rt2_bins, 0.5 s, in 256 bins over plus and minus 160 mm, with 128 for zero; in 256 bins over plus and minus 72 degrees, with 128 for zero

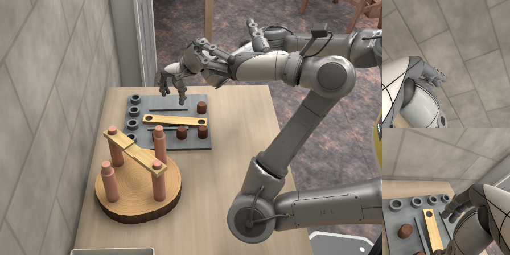R 722 -217 203, 0 1 -100, 78 -63 -1, 57, tips 13 14 134, 26 87 136, 7 88 136, -11 44 71. L 551 51 605, 57 -82 11, -81 -53 24, 104, tips 9 10 133, 25 -112 135, 6 -113 135, -11 -113 131. Camera 514 772 1024, 11 -72 -69, -99 -15 0

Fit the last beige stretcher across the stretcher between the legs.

0 108 97 96 127 128 91 115 128 128 128 128 128 128 128 128 128 128 128 128 128 128 128 128 128 128 0 128 128 128 128 128 128 128 128 128 128 128 128
